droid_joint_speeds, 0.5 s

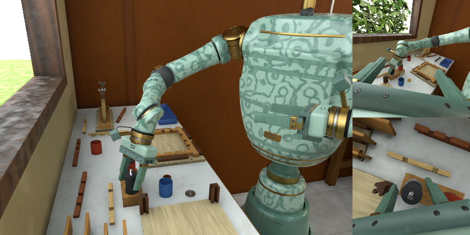R joints 64 36 -74 85 -153 81 24, 576 -210 70, 37 2 -93, 6 -100 0, 60. L joints 15 25 -3 128 -106 81 -69, 388 92 326, 19 -98 -7, -98 -19 -9, 110. Torso joints 378. Base. Camera 937 360 527, -64 -68 -36, -73 68 2

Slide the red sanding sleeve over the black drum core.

[0.22, 0.27, 0.04, 0.29, 0.07, 0.34, 0.02, 0.45, 0.00, 0.00, 0.00, 0.00, 0.00, 0.00, 0.00, 0.00, 0.000, 0.000, 0.000, 0.000]
